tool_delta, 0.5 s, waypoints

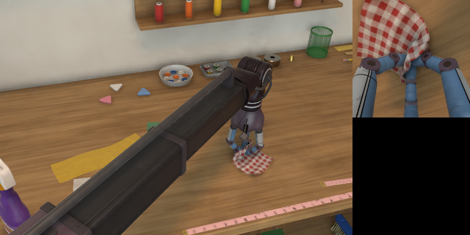R 189 767 867, 0 100 0, -71 0 70, 3, tips 0 -12 143, 8 4 142, -7 3 142. Camera 1580, 0 60 80, 100 0 0

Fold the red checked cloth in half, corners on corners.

R500500499500500500506t500498503i503502504m497502504
